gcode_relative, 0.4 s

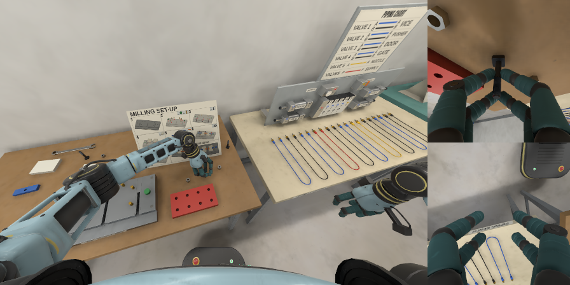R 269 -451 161, 0 0 -100, 0 100 0, 40, tips 19 -28 131, 19 28 131, -19 28 131, -19 -28 131. L 467 30 42, -19 -39 -90, 90 -44 0, 5, tips 19 9 130, 19 -12 131, -19 -7 128, -19 6 128. Base. Head 0 50. Camera 130 -2 668, 64 0 -76, 0 -100 0

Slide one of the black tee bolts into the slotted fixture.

T1 G91 G1 X0.0 Y0.0 Z0.0 A0.0 B0.0 C0.0 S39.7
T2 G91 G1 X-2.5 Y3.5 Z25.2 A0.3 B0.1 C2.0 S0.0
T2 M100 (index) 0.0 1.4 -0.5
